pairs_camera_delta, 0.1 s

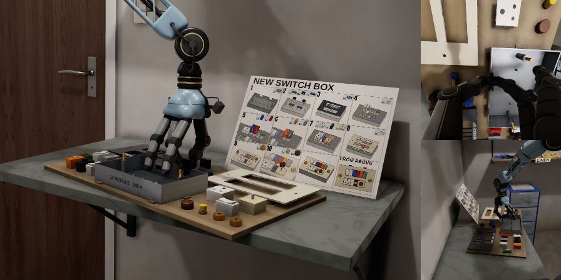R -58 50 1232, -5 99 13, -66 7 -75, 13, tips 0 -20 175, 30 96 176, 0 16 176, -30 96 176. Camera 374, 4 -98 -20

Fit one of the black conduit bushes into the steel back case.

position x=+0 y=+6 z=+1 grip=-13 thumb thumb_x=+0 thumb_y=+8 thumb_z=-3 index index_x=+0 index_y=+1 index_z=+0 middle middle_x=+0 middle_y=-13 middle_z=-5 ring ring_x=+0 ring_y=+1 ring_z=+0
